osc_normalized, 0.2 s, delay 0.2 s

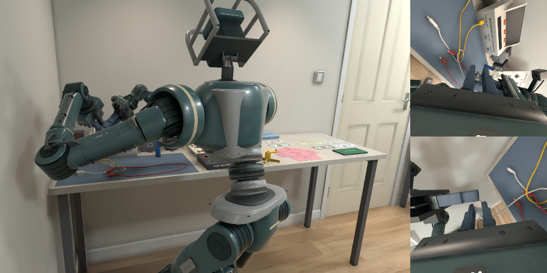R 484 178 212, -3 78 -62, 48 -54 -69, 16. L 506 199 218, 42 -57 -70, 25 -67 70, 16. Base. Camera -529 733 460, 64 -73 -24, -75 -67 3

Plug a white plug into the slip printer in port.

[-0.008, -0.003, 0.007, -0.013, 0.005, -0.013, 1.00, 0.038, 0.122, -0.043, 0.077, 0.126, 0.135, 0.61, 0.000, 0.000, 0.000]
